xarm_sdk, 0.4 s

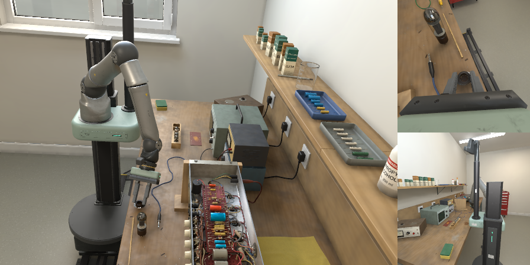R 526 265 33, 62 -16 -76, -26 -97 0, 30. Base. Camera 1519 376 906, -87 8 -49, 5 100 8
arm.set_servo_cartesian([526.5, 264.5, 32.9, -179.7, -40.2, -15.2])
arm.set_gripper_position(228)
base.move(0.0, 0.0, 0.0)

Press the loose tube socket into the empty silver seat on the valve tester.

arm.set_servo_cartesian([497.3, 276.7, 107.9, -180.1, -39.4, -14.9])
arm.set_gripper_position(153)
